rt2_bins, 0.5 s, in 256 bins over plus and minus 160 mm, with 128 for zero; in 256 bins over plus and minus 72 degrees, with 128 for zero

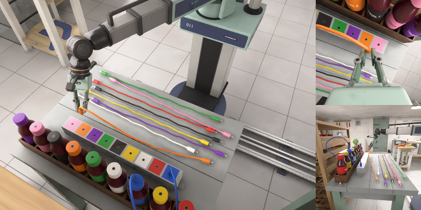R 779 -228 937, 46 12 -88, 42 -90 10, 15. Base. Camera 1108 287 1666, -52 -29 -80, -48 88 -1

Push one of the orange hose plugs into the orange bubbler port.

0 149 138 110 135 124 123 255 128 128 128
